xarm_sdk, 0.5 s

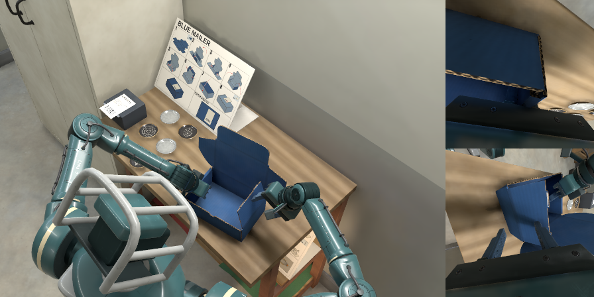R 485 -122 123, 6 58 -81, 7 81 58, 60. L 506 114 23, 48 -4 -87, 7 100 0, 9. Base. Camera -268 -408 1340, 56 32 -76, 49 -87 0
right.set_servo_cartesian([485.5, -122.3, 122.5, 144.4, 0.4, 174.7])
right.set_gripper_position(464)
left.set_servo_cartesian([506.1, 113.6, 23.4, -179.7, 29.1, 176.1])
left.set_gripper_position(72)
base.move(0.0, 0.0, 0.0)

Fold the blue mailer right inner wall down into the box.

right.set_servo_cartesian([490.9, -78.1, 83.2, 153.7, 0.1, 174.9])
right.set_gripper_position(476)
left.set_servo_cartesian([507.0, 114.0, 15.3, -179.9, 30.2, 176.0])
left.set_gripper_position(57)
